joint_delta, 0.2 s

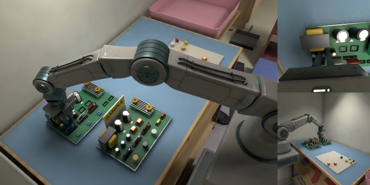R joints -20 65 3 49 -3 66 26, 709 253 42, 0 0 -100, -6 -100 0, 14. Torso joints 458. Base. Camera 164 503 774, 39 -52 -76, -84 -54 -6

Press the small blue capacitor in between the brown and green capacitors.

R500516500492500494500486 B500500500
